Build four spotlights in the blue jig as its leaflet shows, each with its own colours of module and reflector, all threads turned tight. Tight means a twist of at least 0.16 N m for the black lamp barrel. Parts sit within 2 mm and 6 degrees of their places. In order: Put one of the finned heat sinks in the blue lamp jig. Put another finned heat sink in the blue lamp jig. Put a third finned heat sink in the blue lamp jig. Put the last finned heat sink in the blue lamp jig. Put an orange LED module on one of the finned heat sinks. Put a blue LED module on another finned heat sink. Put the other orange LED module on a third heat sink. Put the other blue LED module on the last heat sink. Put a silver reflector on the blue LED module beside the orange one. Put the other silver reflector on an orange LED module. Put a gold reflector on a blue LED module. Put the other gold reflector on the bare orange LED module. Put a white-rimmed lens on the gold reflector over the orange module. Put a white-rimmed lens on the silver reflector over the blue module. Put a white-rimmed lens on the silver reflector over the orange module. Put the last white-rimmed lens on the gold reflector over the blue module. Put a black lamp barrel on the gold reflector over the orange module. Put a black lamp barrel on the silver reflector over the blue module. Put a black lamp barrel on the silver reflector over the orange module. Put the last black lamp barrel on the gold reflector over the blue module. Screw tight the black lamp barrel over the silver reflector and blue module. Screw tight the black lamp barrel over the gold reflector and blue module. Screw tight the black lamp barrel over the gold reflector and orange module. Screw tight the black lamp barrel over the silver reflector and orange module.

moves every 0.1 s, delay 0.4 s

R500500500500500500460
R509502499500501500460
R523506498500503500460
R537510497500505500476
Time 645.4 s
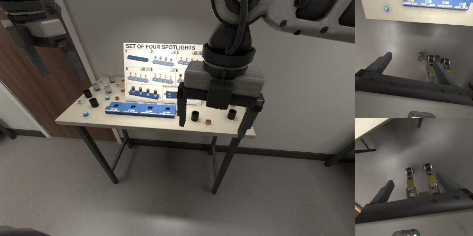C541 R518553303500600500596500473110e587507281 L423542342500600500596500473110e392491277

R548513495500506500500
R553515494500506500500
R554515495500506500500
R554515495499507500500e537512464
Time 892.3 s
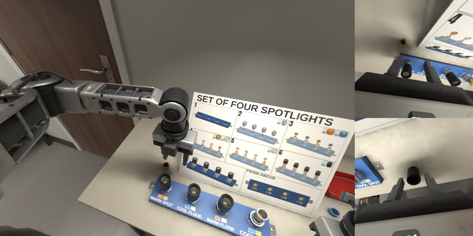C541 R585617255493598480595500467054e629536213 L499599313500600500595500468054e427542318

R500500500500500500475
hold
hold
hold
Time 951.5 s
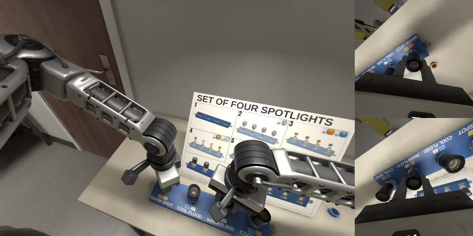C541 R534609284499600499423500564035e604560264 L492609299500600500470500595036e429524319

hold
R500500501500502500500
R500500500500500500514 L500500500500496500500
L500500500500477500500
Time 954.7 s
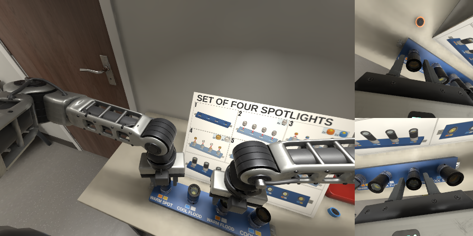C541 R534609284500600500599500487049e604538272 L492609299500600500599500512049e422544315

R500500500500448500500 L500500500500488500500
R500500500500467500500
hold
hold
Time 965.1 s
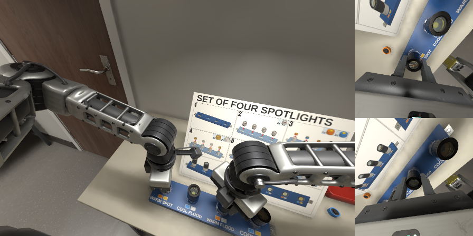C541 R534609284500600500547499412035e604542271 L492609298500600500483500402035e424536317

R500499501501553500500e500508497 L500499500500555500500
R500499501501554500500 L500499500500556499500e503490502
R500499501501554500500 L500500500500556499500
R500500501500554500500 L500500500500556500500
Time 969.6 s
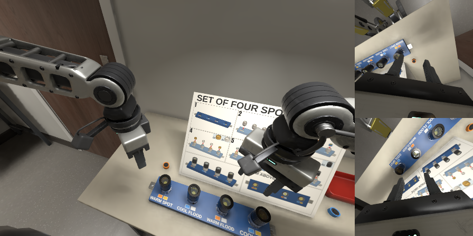C541 R546583288499600500435499576053e613542262 L474583305501600500447500585052e404511304

hold
hold
hold
hold
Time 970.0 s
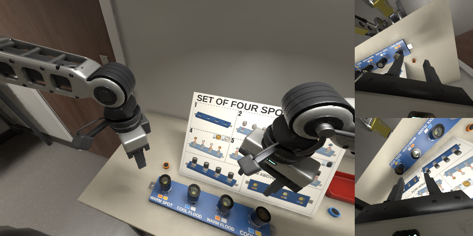C541 R546583288499600500435499576053e613542262 L474583305501600500447500585052e404511304

done
